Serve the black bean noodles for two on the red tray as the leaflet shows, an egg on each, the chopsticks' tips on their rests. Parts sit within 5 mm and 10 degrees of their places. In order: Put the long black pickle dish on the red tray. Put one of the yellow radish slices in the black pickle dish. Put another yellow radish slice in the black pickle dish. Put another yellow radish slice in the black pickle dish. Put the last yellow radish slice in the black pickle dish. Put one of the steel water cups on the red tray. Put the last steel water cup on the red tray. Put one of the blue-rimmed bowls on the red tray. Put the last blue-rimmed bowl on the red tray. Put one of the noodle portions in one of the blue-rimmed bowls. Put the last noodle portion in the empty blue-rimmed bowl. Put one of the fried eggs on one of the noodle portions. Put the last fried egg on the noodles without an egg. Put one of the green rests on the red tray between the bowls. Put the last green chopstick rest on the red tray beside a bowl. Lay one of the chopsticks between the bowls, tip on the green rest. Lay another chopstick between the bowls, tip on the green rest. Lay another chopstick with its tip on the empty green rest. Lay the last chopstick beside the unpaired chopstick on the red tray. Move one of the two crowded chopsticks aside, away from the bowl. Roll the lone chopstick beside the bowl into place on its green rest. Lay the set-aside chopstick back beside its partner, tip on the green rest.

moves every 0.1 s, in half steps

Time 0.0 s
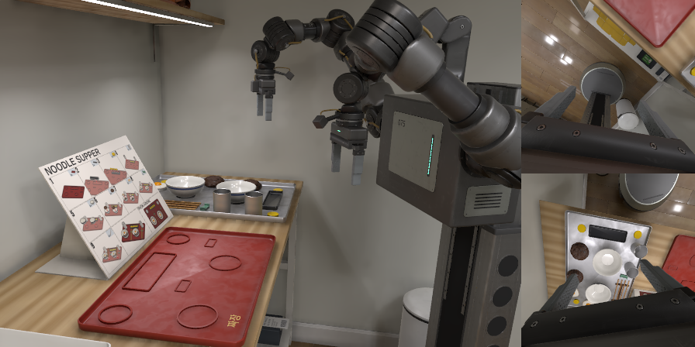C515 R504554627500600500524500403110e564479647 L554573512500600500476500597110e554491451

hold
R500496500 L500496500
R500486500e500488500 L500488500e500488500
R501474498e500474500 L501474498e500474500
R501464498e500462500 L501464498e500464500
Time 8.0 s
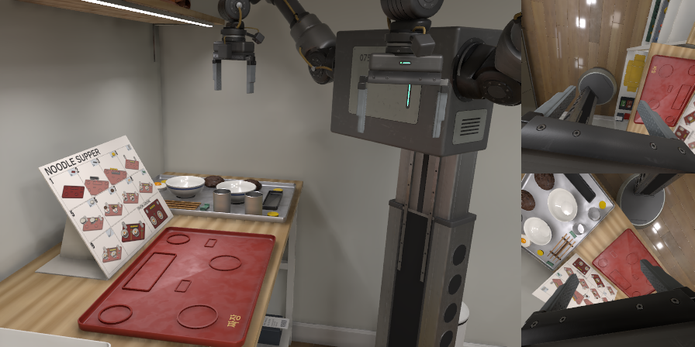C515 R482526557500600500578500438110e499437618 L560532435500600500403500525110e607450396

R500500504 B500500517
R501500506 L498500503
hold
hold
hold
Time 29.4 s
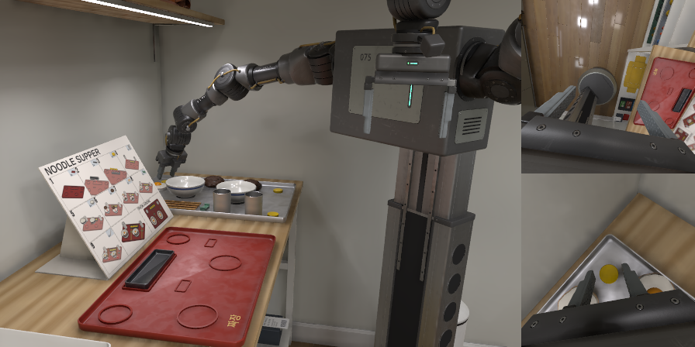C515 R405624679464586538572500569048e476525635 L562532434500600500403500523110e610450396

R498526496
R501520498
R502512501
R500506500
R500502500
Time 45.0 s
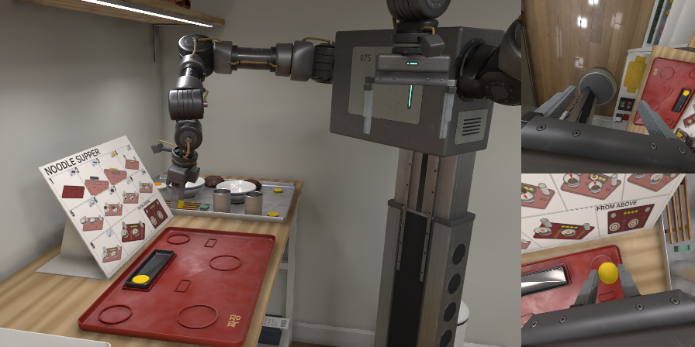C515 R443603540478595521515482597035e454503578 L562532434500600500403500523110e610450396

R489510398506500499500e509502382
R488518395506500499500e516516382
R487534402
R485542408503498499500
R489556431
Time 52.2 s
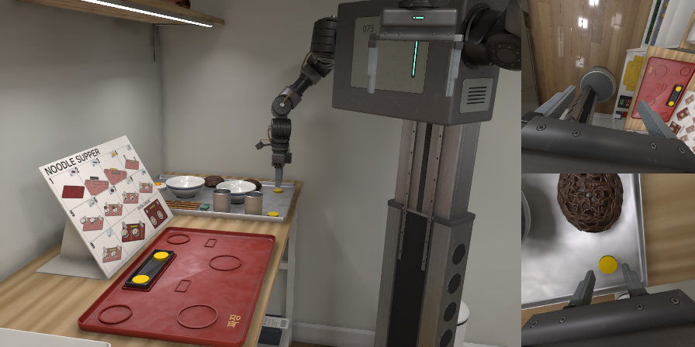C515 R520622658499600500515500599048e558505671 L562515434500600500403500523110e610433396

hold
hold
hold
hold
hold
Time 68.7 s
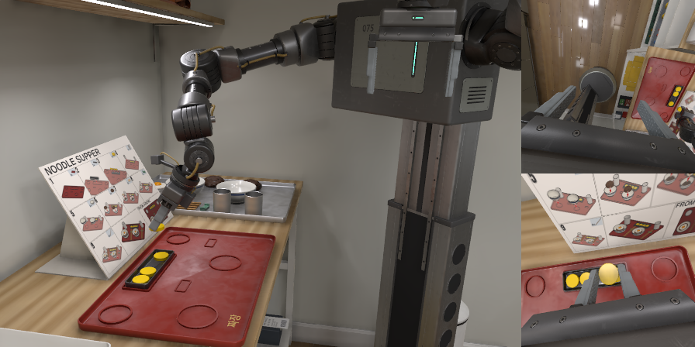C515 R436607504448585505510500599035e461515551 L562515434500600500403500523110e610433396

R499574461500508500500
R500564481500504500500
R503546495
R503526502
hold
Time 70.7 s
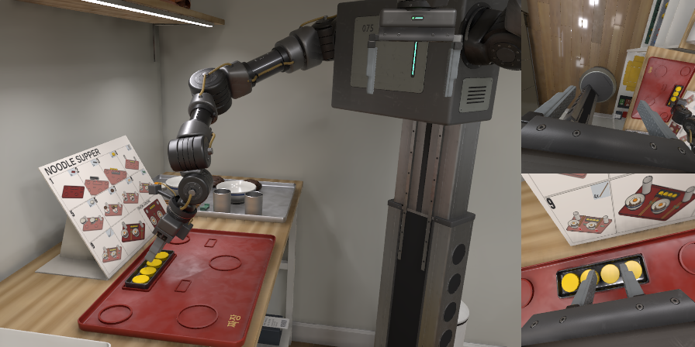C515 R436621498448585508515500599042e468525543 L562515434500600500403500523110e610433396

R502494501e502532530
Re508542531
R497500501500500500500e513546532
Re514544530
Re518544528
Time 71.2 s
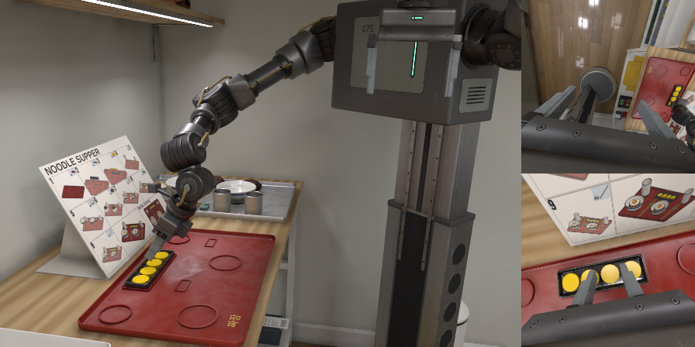C515 R436621498449585508515500599042e470536551 L562515434500600500403500523110e610433396

Re521544527
Re522544526
Re524544525
Re525542523
Re527540522
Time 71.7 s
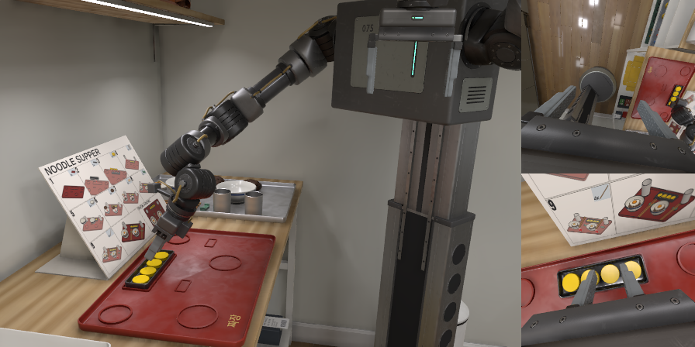C515 R436621498449585508515500599042e477547557 L562515434500600500403500523110e610433396

Re527540522
Re528538520
Re528534520
Re528530520
Re526528519
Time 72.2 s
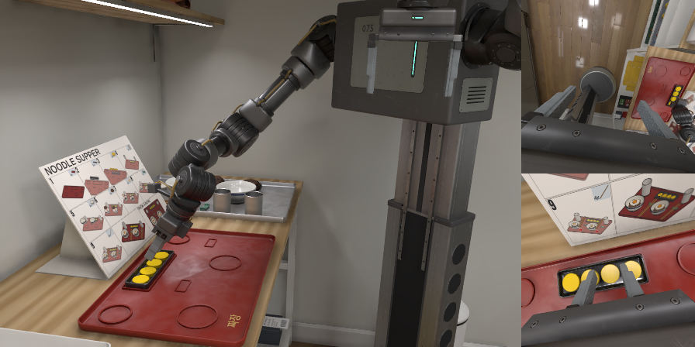C515 R436621498449586508515500599042e484557562 L562515434500600500403500523110e610433396

Re523526517
Re524524515
Re522522514
R500500500e520518510
Re518516509
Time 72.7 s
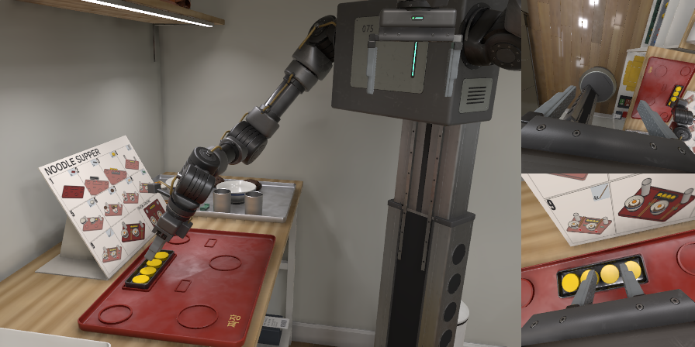C515 R436621499449585508515500599042e491563565 L562515434500600500403500523110e610433396

Re517514506
Re517512504
Re516512501
R501494503499498502536
R509468513501496503500
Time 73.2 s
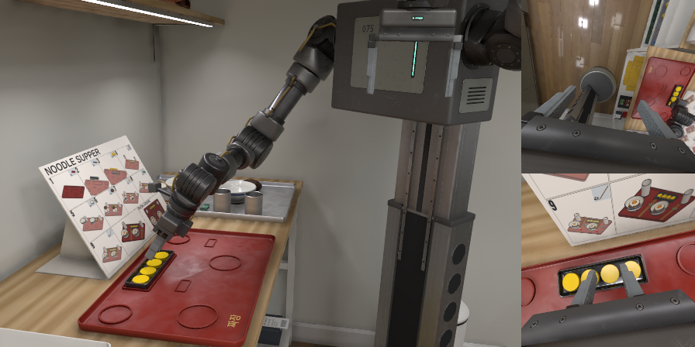C515 R436619499448585507514500599044e495567566 L562515434500600500403500523110e610433396

R516442527502490504500
R530438550501482506500
R540448571500474507500
R549466583499470509500
R553482588500468512500
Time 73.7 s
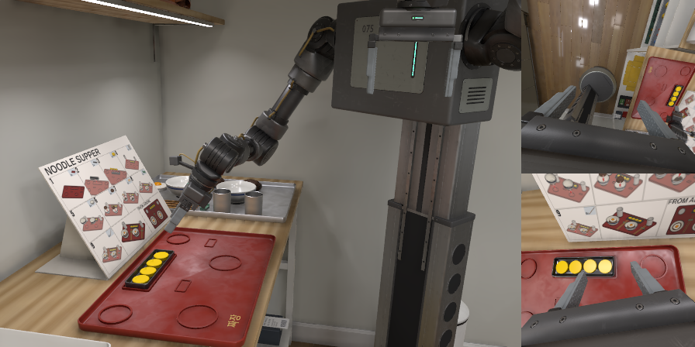C515 R447606515443582495493501600078e500570588 L562515434500600500403500523110e610433396

R552492590500466512500
R551496587499466509500
R549498576497470508500e485430628
R546500565497472508500e450402608
R543502563498474506500e454402584 L500500500
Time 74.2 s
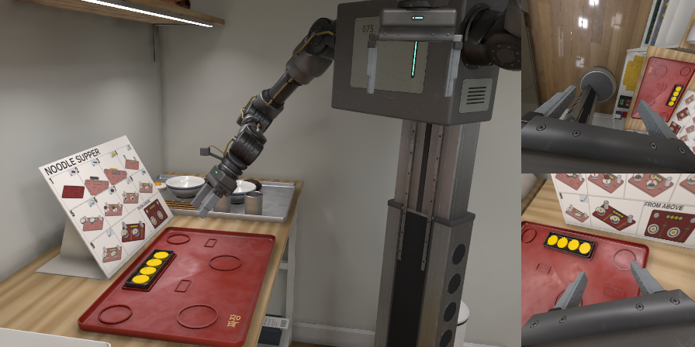C515 R459605536439576477465500594078e496554623 L562515434500600500403500523110e610433396

R547502575498472506500e496426581
R553500584496470507500
R556498588495468508500
R557496589494468510500
R557498586494468510500
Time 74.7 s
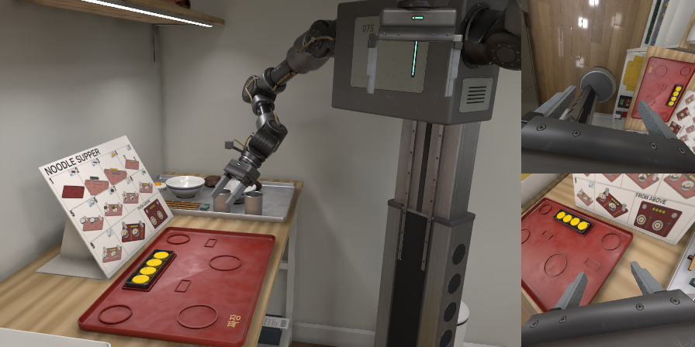C515 R474605558444571457440500580078e500533645 L562515434500600500403500523110e610433396

R558500587495466508500
R558500584493466507500
R560500585491466506500
R554502579491470506500
R549502569494474506500
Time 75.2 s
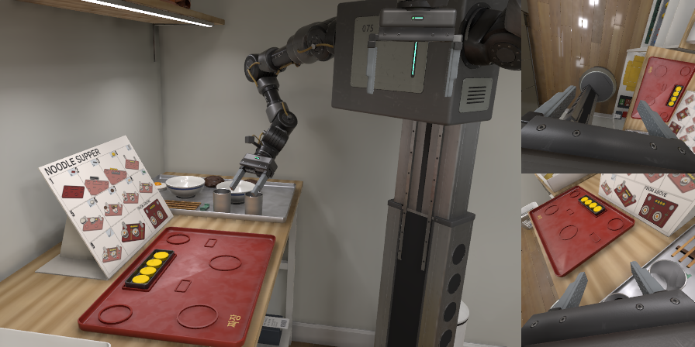C515 R489605580455564438419500559078e501513656 L562515434500600500403500523110e610433396

R534504550495480504500
R522506533496488502500
R512506515498494499500
hold
R498500499500500500500
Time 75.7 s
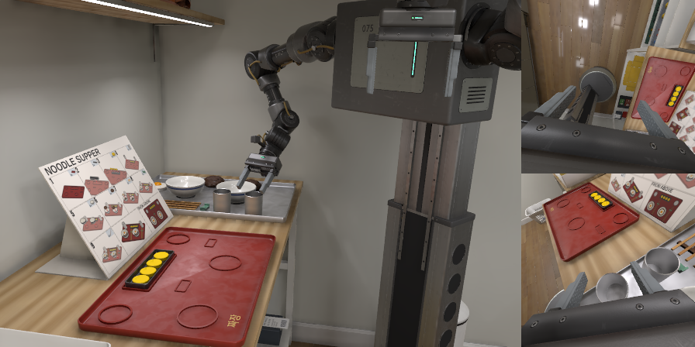C515 R493606586460562433415500552078e501509657 L562515434500600500403500523110e610433396

hold
R500504500
R503524499
R503544499
R502552501
R501548503
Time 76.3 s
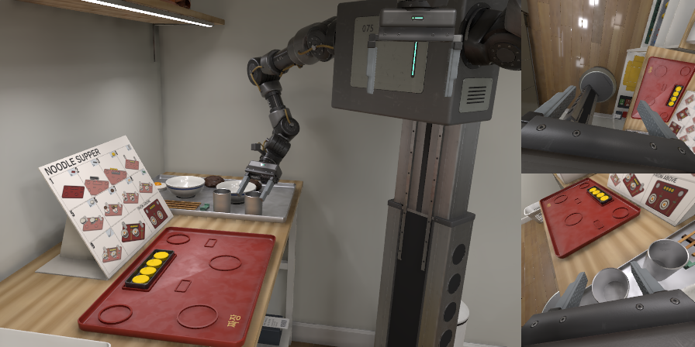C515 R494614586459562433414500552078e504516656 L562515434500600500403500523110e610433396

R502538501
R503528499
R500514500
R499506502
R500502500
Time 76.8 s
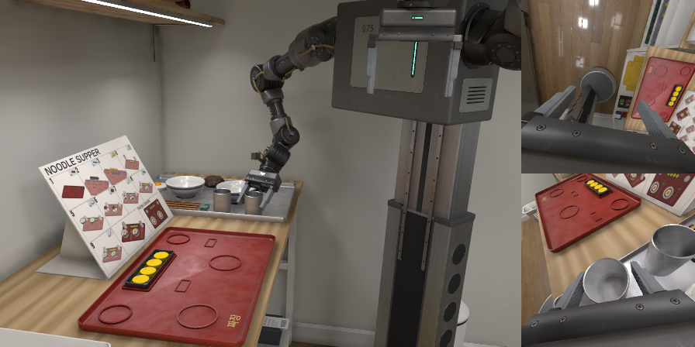C515 R494620587459562433415500552078e506521656 L562515434500600500403500523110e610433396

hold
R500500500500500500475
hold
hold
hold
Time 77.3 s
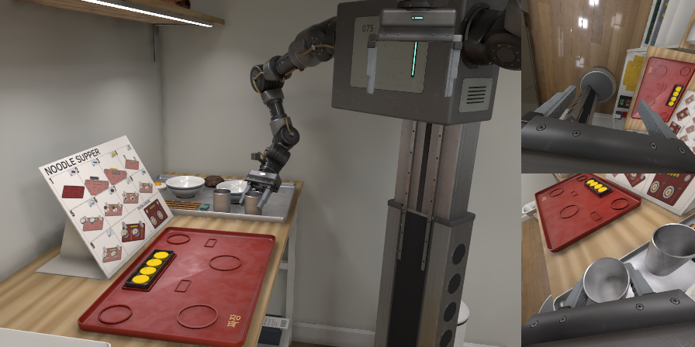C515 R494620587459562433415500552058e506521656 L562515434500600500403500523110e610433396

hold
hold
R500500500500500500493
R501500498500500500504
hold
R500500500
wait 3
R500484500
R499464497
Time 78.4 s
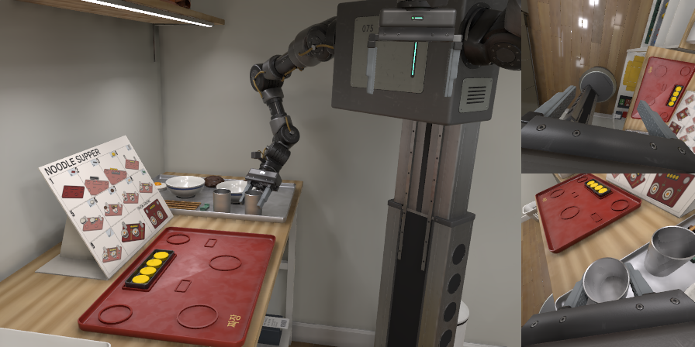C515 R494618587459562433415500552058e506520656 L562515434500600500403500523110e610433396

R494442487
R487428473
R476428449
R466438426500502500500
R460454410
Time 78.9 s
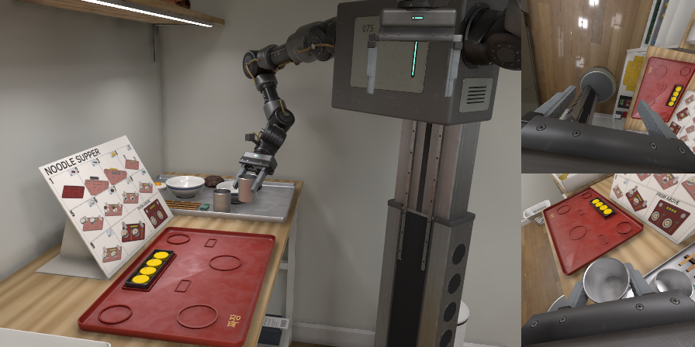C515 R488601574459563434415500553058e499510656 L562515434500600500403500523110e610433396

R456470406499502502500
R455482403499502502500
R454490402500502500500
R454494402500502500500e480558464
R453496399500502500500
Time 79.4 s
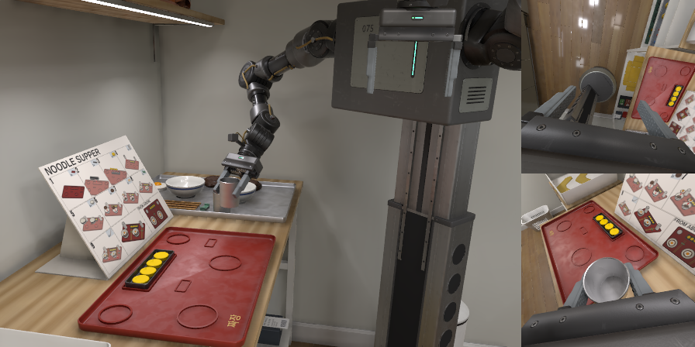C515 R475598547457562434416499555058e496522649 L562515434500600500403500523110e610433396

R453498399500502500500
R455500403501504498500
R454500402
R455498400498502499500
R455498403500502500500
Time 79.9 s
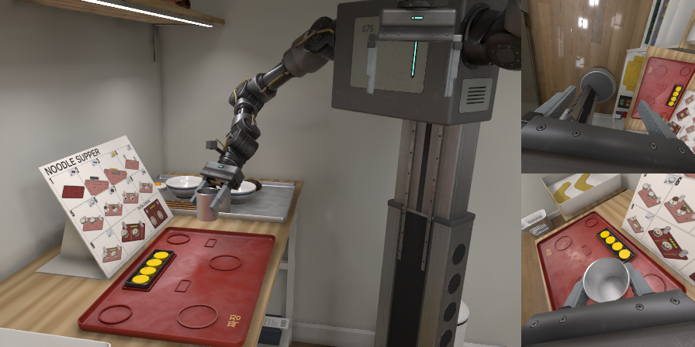C515 R463598520456562435418500557058e489539632 L562515434500600500403500523110e610433396

R454498402500502500500
R453498399500502500500
R455498400500504500500
R455498403
R456500401500502500500
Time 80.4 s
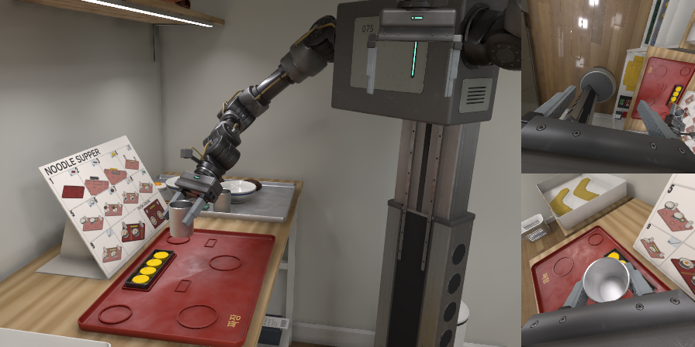C515 R450598493454562436419500559058e482549607 L562515434500600500403500523110e610433396

R456500401500502500500
R455498403
R454500402500502500500
R454502402500504500500
R456508401500504500500
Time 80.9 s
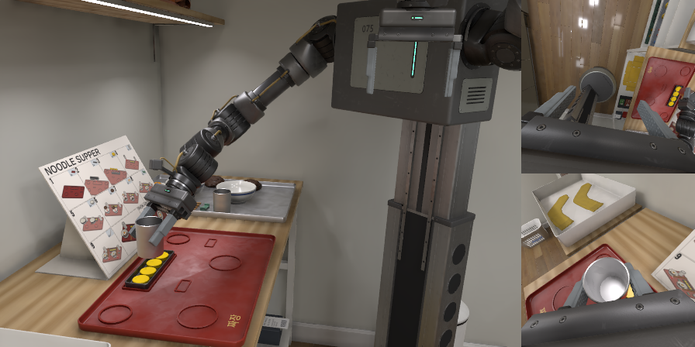C515 R437598466453562437420500560058e478552579 L562515434500600500403500523110e610433396

R455516403
R458530407500502500500
R459542412
R467558432500502500500
R478566453
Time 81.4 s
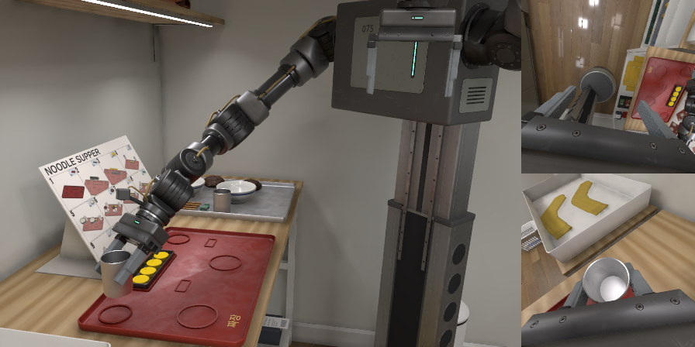C515 R427609443452563438421500561058e481549547 L562515434500600500403500523110e610433396

R489556476499502502500
R496542495
R498524503
hold
hold
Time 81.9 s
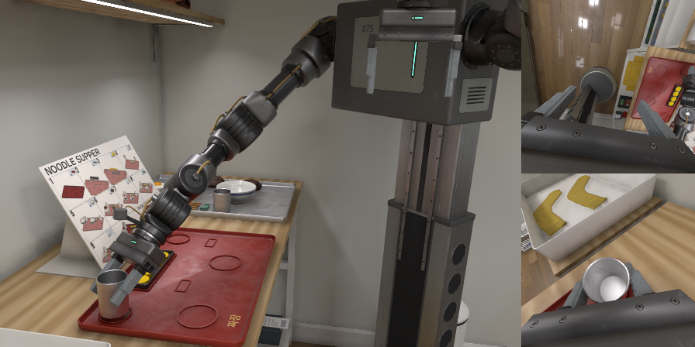C515 R426617441451562438422500562058e487548536 L562515434500600500403500523110e610433396

hold
hold
R502504501
R502510501501500498500
R502512501
R500510500
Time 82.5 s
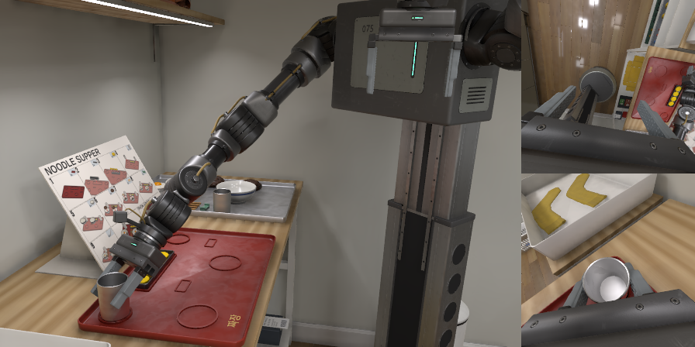C515 R426619441452562438421501562058e488548535 L562515434500600500403500523110e610433396

R500510500
hold
R500502500
R500500500
hold
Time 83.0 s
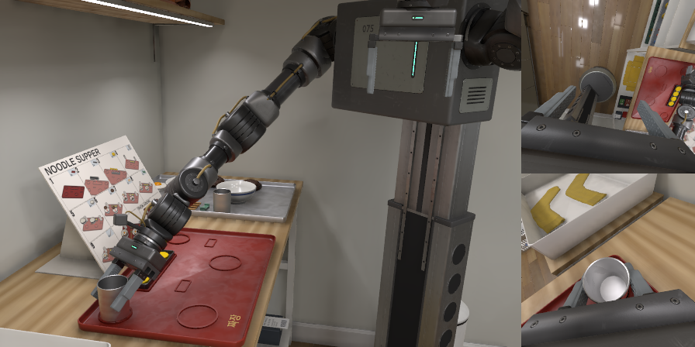C515 R426620441452562439421500562058e489548533 L562515434500600500403500523110e610433396

hold
hold
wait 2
R500500500500500500514
hold
hold
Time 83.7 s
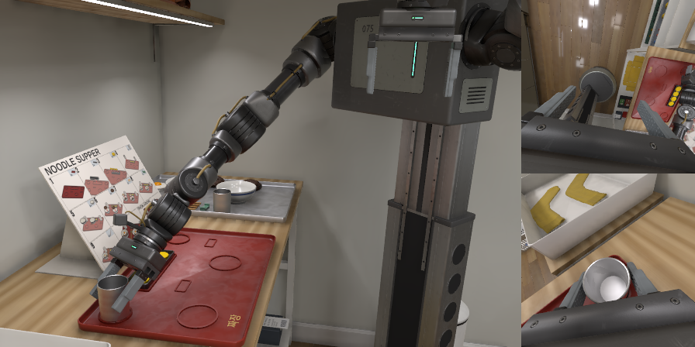C515 R426620441452563439422500562072e489548533 L562515434500600500403500523110e610433396

hold
hold
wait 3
R500482500
R501462503
R500440507
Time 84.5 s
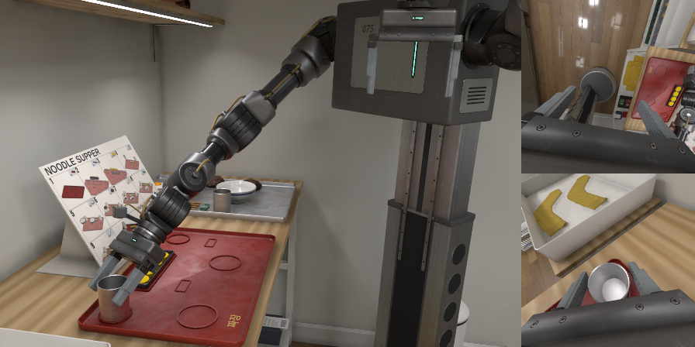C515 R426614442452563439422500562072e486548537 L562515434500600500403500523110e610433396

R504428517501500498506
R510428547504500498500
R521444579506500494500
R528470598507500493500
R528488608509500494500
